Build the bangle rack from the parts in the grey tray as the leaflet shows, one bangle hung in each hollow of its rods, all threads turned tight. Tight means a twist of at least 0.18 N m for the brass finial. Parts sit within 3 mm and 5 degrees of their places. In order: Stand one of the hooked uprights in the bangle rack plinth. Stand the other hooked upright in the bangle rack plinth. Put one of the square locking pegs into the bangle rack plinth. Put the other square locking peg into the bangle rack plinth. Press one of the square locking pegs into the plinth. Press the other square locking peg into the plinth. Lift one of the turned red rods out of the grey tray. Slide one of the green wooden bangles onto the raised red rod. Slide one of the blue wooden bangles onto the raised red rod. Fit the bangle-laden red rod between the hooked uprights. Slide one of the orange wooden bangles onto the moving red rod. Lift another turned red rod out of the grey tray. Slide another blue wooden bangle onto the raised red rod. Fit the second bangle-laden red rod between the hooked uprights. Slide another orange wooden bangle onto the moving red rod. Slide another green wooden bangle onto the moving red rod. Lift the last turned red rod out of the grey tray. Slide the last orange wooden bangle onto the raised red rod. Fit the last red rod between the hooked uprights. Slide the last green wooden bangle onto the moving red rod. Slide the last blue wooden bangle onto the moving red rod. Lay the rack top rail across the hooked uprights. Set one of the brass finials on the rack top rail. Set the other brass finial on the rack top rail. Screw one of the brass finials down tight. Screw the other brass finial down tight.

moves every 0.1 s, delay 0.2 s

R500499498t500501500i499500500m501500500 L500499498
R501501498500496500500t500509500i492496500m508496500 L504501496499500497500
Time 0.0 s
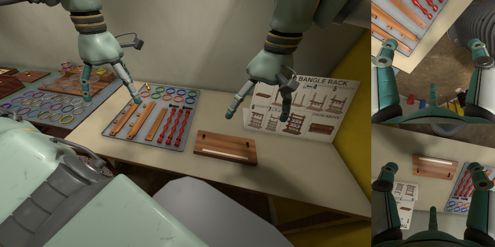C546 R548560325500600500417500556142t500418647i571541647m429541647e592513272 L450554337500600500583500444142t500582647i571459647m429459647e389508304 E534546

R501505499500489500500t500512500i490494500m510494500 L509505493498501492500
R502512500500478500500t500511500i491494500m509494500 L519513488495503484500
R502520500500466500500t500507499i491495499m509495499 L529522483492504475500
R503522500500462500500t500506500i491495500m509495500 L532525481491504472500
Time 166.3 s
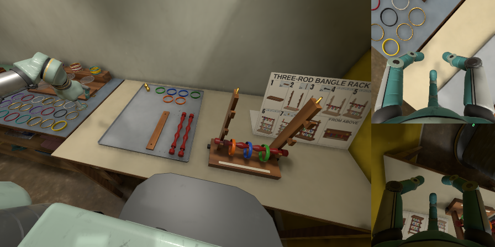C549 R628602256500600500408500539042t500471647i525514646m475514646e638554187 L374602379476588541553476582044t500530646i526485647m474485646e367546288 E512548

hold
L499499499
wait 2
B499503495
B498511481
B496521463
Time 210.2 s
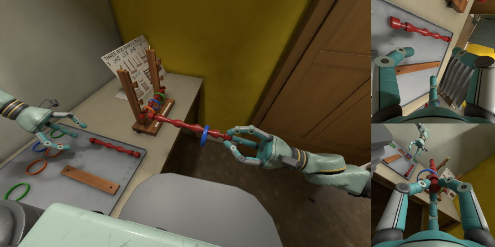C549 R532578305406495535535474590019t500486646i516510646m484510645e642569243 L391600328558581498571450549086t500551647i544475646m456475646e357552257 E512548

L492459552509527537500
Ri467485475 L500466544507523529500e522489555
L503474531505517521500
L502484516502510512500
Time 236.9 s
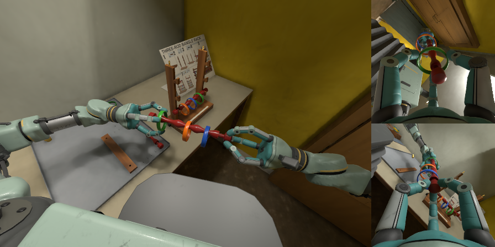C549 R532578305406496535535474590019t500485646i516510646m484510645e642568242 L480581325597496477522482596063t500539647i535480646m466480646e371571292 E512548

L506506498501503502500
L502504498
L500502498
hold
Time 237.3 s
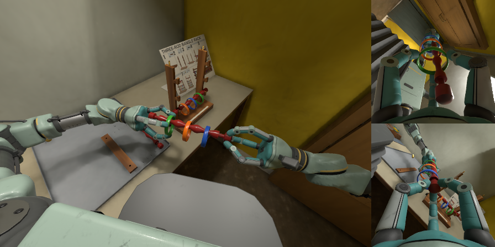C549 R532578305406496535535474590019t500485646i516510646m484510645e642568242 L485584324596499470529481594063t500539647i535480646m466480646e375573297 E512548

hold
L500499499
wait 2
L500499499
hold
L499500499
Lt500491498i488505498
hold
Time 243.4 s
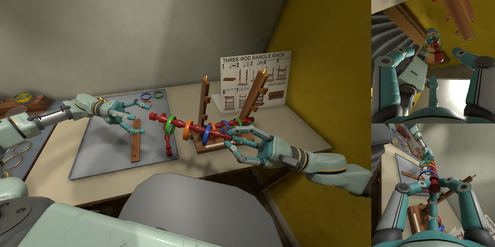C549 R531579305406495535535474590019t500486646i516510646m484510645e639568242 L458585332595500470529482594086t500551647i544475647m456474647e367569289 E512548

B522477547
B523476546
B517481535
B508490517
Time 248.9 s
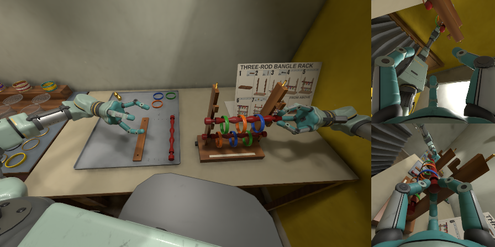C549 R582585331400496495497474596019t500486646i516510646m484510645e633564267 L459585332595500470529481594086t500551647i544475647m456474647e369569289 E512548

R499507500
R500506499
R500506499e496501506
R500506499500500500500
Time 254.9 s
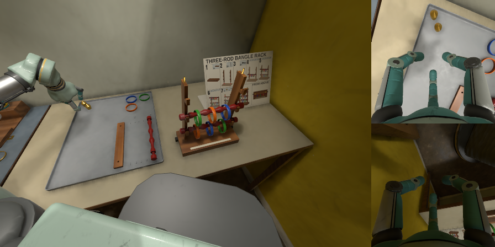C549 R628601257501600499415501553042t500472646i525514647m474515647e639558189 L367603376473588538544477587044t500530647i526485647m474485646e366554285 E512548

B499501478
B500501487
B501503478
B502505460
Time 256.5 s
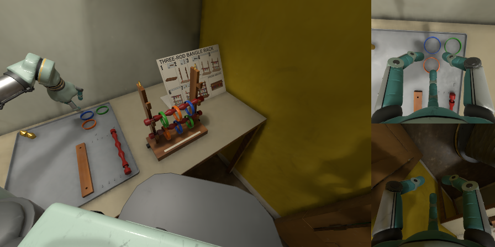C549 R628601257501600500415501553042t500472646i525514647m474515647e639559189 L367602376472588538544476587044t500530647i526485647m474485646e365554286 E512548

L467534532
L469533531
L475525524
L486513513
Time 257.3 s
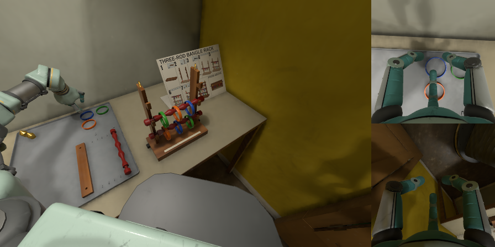C549 R628601256501600500415501553042t500472646i525514647m474515647e639559189 L353618390473589538544477587044t500530647i526485647m474485646e373560297 E512548

hold
L500504499
L500511499
L501518500
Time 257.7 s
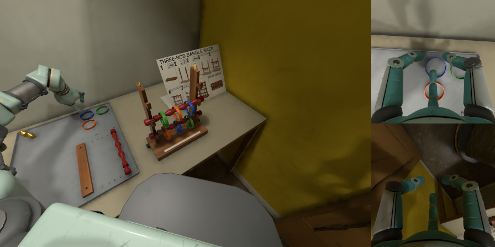C549 R628601256501600500415501553042t500472646i525514647m474515647e639559189 L353618390472588538543476587044t500530647i526485647m474485646e373560297 E512548

L501521500
L500519500500500501500
L500516498
L498511496
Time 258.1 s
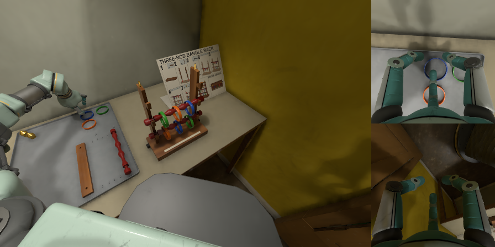C549 R628601256501600500415501553042t500472646i525514647m474515647e639559189 L353623390472588538543476587044t500530647i526485647m474485646e374562298 E512548

L496506492
L490502485
L486500478
L482499473
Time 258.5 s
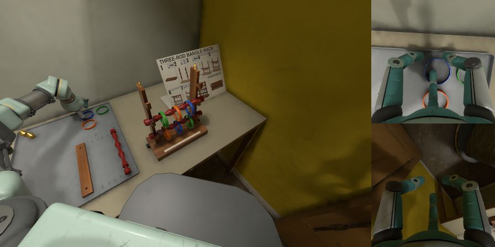C549 R628601256501600500415501553042t500472646i525514647m474515647e639559189 L352628389472588538544477587044t500530647i526485647m474485646e374564298 E512548

L482498472
L483498472
L484498473
L490499473
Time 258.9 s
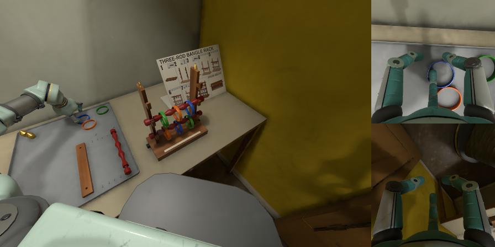C549 R628601256501600500415501553042t500472646i525514647m474515647e639559189 L347629381471588538543477587044t500530647i526485647m474485646e369562290 E512548

L496499473
L504499473
L509498474
L512498475
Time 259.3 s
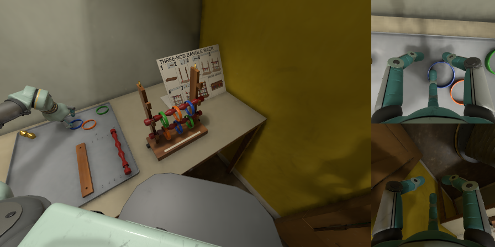C549 R628601256501600500415501553042t500472646i525514647m474515647e639559189 L343629372472588538544477587044t500530647i526485647m474485646e364559281 E512548

L513499475
L513499475
L513499475
L512498476
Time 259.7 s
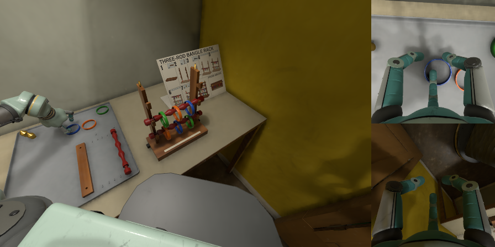C549 R628601257501600500415501553042t500472646i525514647m474515647e639559189 L346629363471588538544476587044t500530647i526485647m474485646e361555274 E512548

L512498477
L510495482
L506490488
L502479495
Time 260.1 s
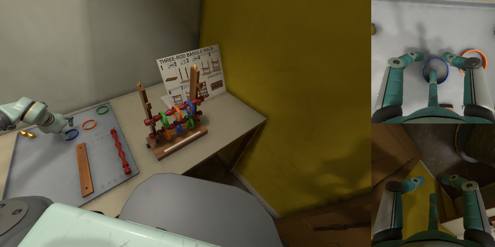C549 R628601257501600500415501553042t500472646i525514647m474515647e639559189 L351629355471588538544477587044t500530647i526485647m474485646e359551267 E512548

L500470500
L499469502
L499474502
L499484501
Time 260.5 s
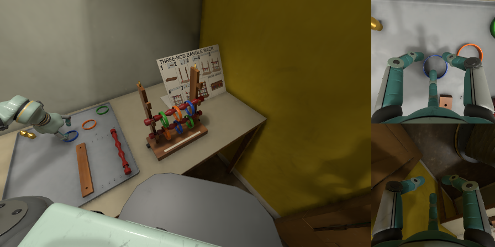C549 R628601257501600500415501553042t500472646i525514647m474515647e639559190 L352623352471588538544477587044t500530647i526485647m474485646e358548264 E512548

hold
hold
hold
R492497502501501505500 L504492508500498500500
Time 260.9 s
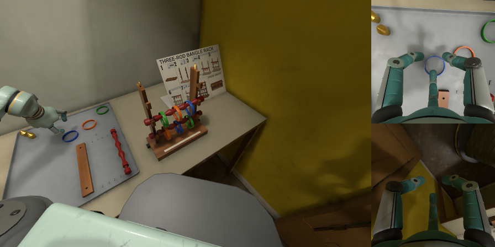C548 R628601257501600500415501553042t500472646i525514647m474515647e639559190 L352616353472588538544477587044t500530647i526485647m474485646e358547263 E512548

R481495507502503512500 L508485519500494500500
R465493514503506523500 L514473536500490500500
R451491521504508532500 L518467546500487500500
R441489525505510538500 L517468544500487500500
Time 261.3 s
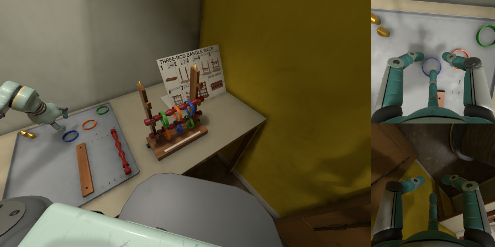C548 R624600258492600501417493555042t500472646i525514647m474515647e639559190 L353613357470588537540477589044t500530647i526485647m474485646e359549266 E512548

R435488527505511542500e501515507 L513475534500489500500
R432488526506512544500 L507484518
R431488526506512545500
R430488526506512545500e500504499
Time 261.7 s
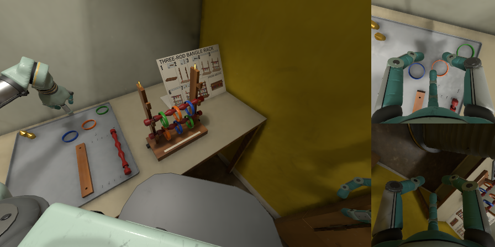C549 R601597267450586509436456562042t500472646i525514647m474515647e640562193 L359604371466588532526477594044t500530647i526485647m474485646e364556282 E512548

R430488526506511544500e503492505 Le499498501
R437490524505511540500e506484512
R444491522505510535500e508483521
R454494518504509530500
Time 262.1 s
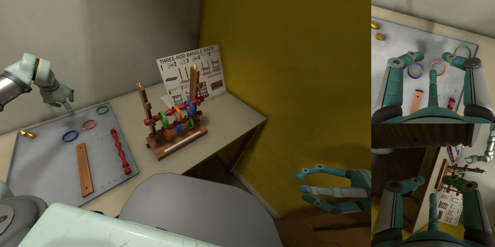C549 R575592278415547523477427564042t500472646i525514647m474515647e640564195 L359602373465588531526477594044t500530647i526485647m474485646e365557285 E512548

R463495514503507524500
R475498509502506516500
R487499505
R496500501501502503500
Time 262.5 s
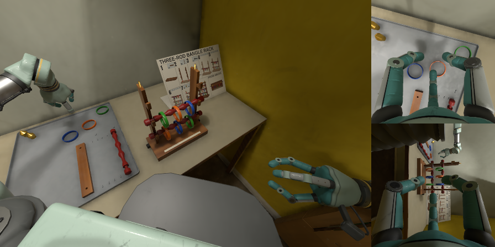C549 R559589284407514533510422562042t500472646i525514647m474515647e643558203 L359603372465588531526477594044t500530647i526485647m474485646e365556285 E512548

hold
R500499498
hold
hold
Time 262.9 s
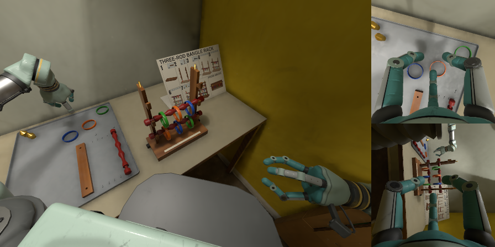C549 R557589286407510535515422561042t500472646i525514647m474515647e644557208 L359603372465588531526477594044t500530647i526485647m474485646e365556285 E512548

B502497500
B510489501
R502499499 B521478501
B531468502
B535462502
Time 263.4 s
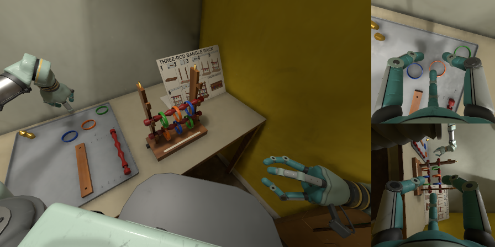C548 R557588286407510535515422561042t500472646i525514647m474515647e646557209 L360603373466588532526476594044t500530647i526485647m474485646e367556286 E512548

B535461503
B530467502
B521478501
hold
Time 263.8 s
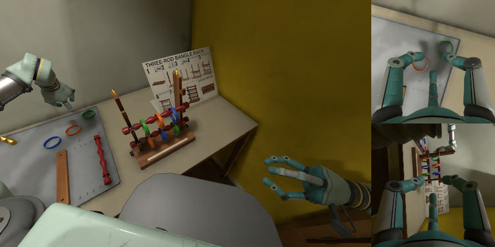C549 R557589286407510535515422561042t500472646i525514647m474515647e643557207 L359602373465588531526477594044t500530647i526485647m474485646e365556285 E512548

hold
hold
hold
hold
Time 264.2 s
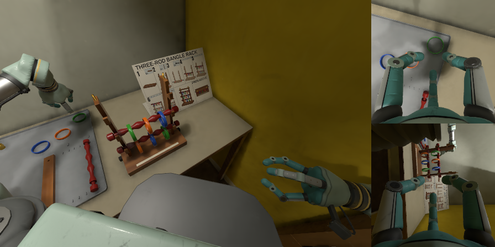C549 R556589285407510535515422561042t500472646i525514647m474515647e643557206 L358602371465588531526477594044t500530647i526485647m474485646e364556283 E512548

hold
hold
hold
hold
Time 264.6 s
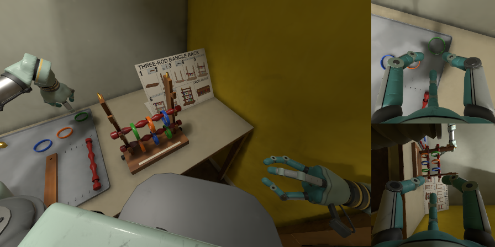C549 R557589286407510535515422561042t500472646i525514647m474515647e644557208 L359603373465588531526477594044t500530647i526485647m474485646e365556285 E512548

hold
hold
hold
L494505506
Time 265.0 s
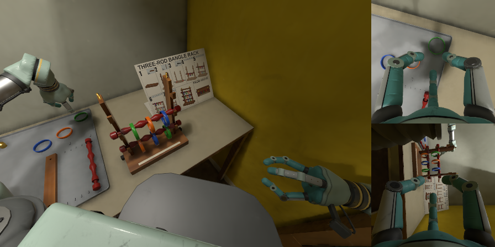C549 R557589285407510535515422561042t500472646i525514647m474515647e644557208 L359603372465588532526477594044t500530647i526485647m474485646e365556285 E512548

L486513513
L475526525
L468534533
L470533533
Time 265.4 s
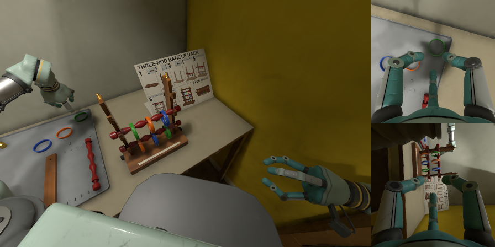C549 R557589286407510535515422561042t500472646i525514647m474515647e644557208 L357605375465588531526477594044t500530647i526485647m474485646e366557287 E512548

L477525525
L487513513501500500500
L494504504
hold
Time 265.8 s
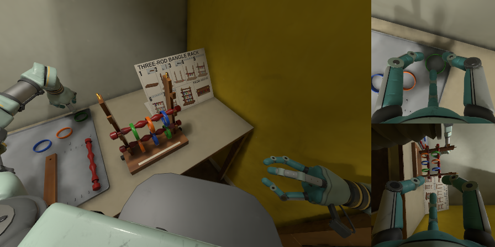C549 R557589285407510535515422561042t500472646i525514647m474515647e644557207 L347616385465589531525477594044t500530647i526485647m474485646e373563297 E512548

hold
hold
hold
hold
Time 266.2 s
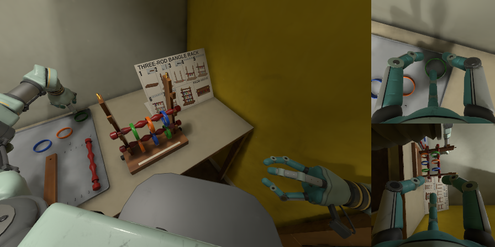C549 R557589285407510535515422561042t500472646i525514647m474515647e644557207 L345618387466588532525476594044t500530647i526485647m474485646e374564298 E512548

L501498499
L501497499
hold
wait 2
L500505499
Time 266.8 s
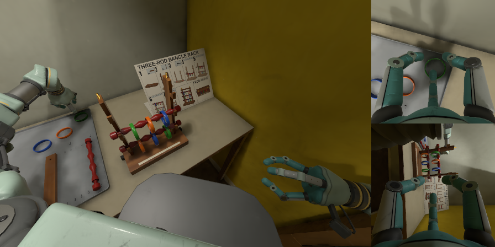C549 R557589285407510535515422561042t500472646i525514647m474515647e644557207 L345618387466588532525476594044t500530647i526485647m474485646e374563298 E512548

L500511499
L500519498
L500521498
L500521498
L500516498
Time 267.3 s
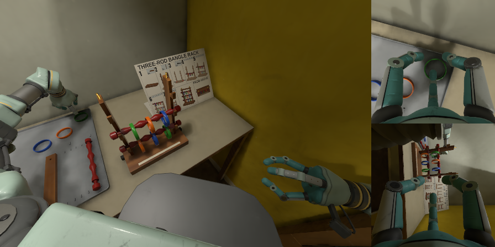C549 R557589285407510535515422561042t500472646i525514647m474515647e644557207 L345621387465588532526477594044t500530647i526485647m474485646e374565298 E512548

L497510497
L494505494
L487502488
L480499483
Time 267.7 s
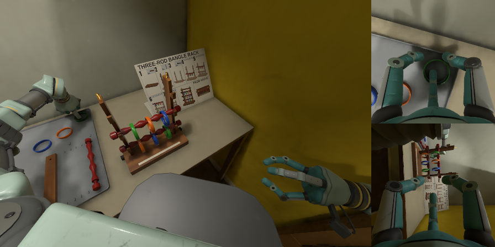C549 R557589285407510535515422561042t500472646i525514647m474515647e644557207 L345628386465588531525477594044t500530647i526485647m474485646e375568298 E512548

L475498479
L474498478
L474498478
L474498479
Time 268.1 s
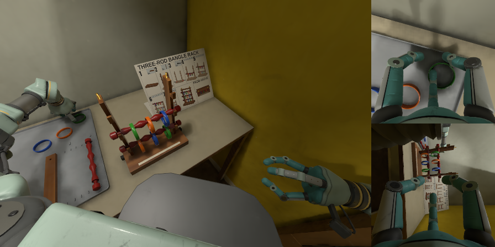C549 R557589285407510535515422561042t500472646i525514647m474515647e644557207 L339629382466588532525476594044t500530647i526485647m474485646e372567294 E512548

L474498479
L474498479
L474498478
L474498478
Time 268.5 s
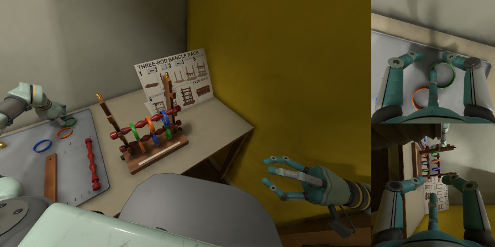C549 R557589285407510535515422561042t500472646i525514647m474515647e644557207 L329629374466588532525476594044t500530647i526485647m474485646e368565289 E512548

L474499478
L474498479
L474498479
L475498479
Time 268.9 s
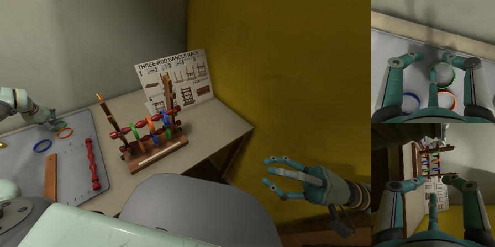C549 R557589285407510535515422561042t500472646i525514647m474515647e644557208 L320629367466588532526476594044t500530647i526485647m474485646e366563284 E512548

L477498478
L480498477
L486498475
L491498472
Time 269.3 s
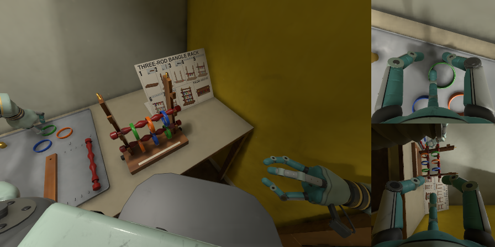C549 R557589286407510535515422561042t500472646i525514647m474515647e644557208 L310629360466588532525476594044t500530647i526485647m474485646e364562281 E512548

L495498472
L496498471
L496498471
L496498471
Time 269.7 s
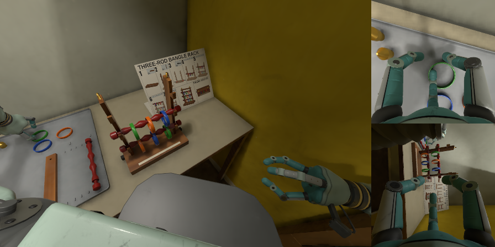C549 R557589286407510535515422561042t500472646i525514647m474515647e644557208 L306629351465588532525476594044t500530647i526485647m474485646e361557274 E512548

L496499472
L496499472
L496499471
L495498471
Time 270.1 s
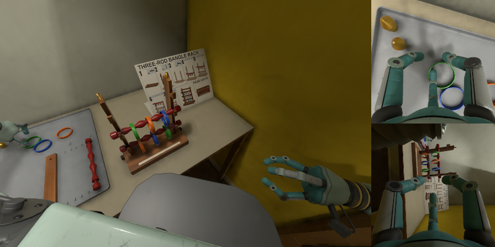C549 R557589286407510535515422561042t500472646i525514647m474515647e644557208 L304629341465588532526476594044t500530647i526485647m474485646e359550267 E512548

L495498471
L496498472
L496498472
L496497473
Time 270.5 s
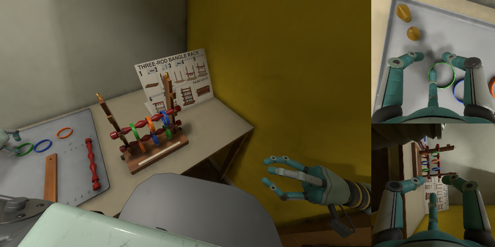C549 R557589286407510535515422561042t500472646i525514647m474515647e644557208 L302629331465588532526476594044t500530647i526485647m474485646e358543262 E512548

L497494479
L499490486
L500479494
L501470499
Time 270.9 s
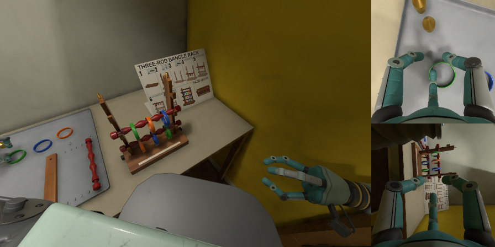C549 R557589286407510535515422561042t500472646i525514647m474515647e644557208 L301629322465588532526476594044t500530647i526485647m474485646e358538258 E512548

L501467502
L502473502e501491493
L501483501
hold
